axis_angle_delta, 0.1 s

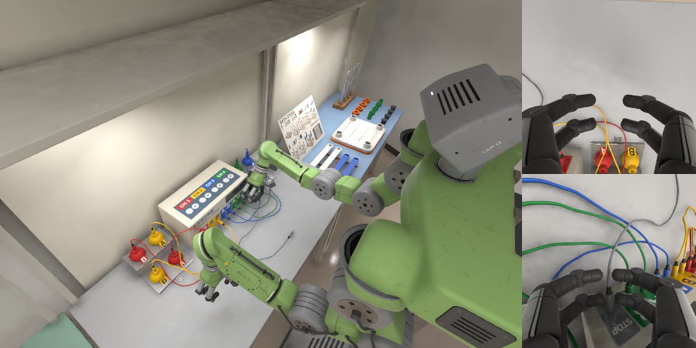R 612 -154 42, 1 50 -87, 1 87 50, 11, tips 18 -15 130, 18 12 129, -18 15 129, -18 -14 129. L 443 248 100, 0 0 -100, 0 100 0, 33, tips 18 25 131, 18 -25 130, -18 -25 130, -18 25 130. Base. Camera 122 502 977, 40 -61 -68, -82 -58 3

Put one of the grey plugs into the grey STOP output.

right position: 0.0 -0.1 0.2; gripper: 3.7; thumb: 0.0 -1.1 0.3; index: 0.0 1.4 0.2; middle: 0.0 1.2 0.2; ring: 0.0 -1.2 0.2
left position: 0.1 0.0 0.0; rotation: 0.09 0.99 -0.06 0.1; gripper: 3.3; thumb: 0.0 0.0 0.0; index: 0.0 0.0 0.0; middle: 0.0 -0.1 0.0; ring: 0.0 0.1 0.0
base: 0.0 0.0 0.0
